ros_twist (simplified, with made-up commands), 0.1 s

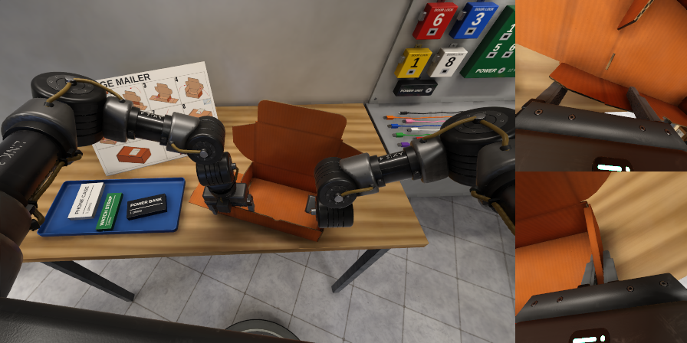R 511 -144 40, 53 -10 -84, -18 -98 1, 9. L 464 123 45, 4 -11 -99, 1 -99 11, 100. Base. Head 7 53. Camera 124 9 696, 60 7 -79, 12 -99 0

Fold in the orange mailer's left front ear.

right_twist: {linear: {x: 0.000, y: 0.000, z: 0.000}, angular: {x: 0.00, y: 0.00, z: 0.00}}
right_gripper: {position: 0.000}
left_twist: {linear: {x: 0.041, y: -0.021, z: 0.002}, angular: {x: 0.03, y: -0.03, z: -0.68}}
left_gripper: {position: 0.100}
cmd_vel: {linear: {x: 0.000, y: 0.000}, angular: {z: 0.00}}
head: {pan: 0.00, tilt: 0.00}
